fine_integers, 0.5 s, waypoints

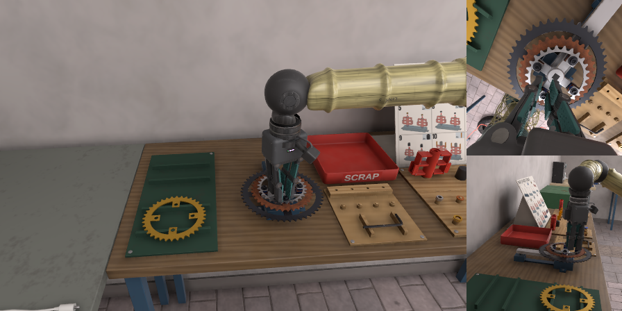R 649 -14 94, -1 -1 -100, 13 -99 1, 16. Camera 119 229 558, 81 -20 -55, -25 -97 -2
64944,-1399,9359,31265,2066,-154,1596

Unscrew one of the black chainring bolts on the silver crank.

64384,-2786,9496,28252,-13559,-17,1480
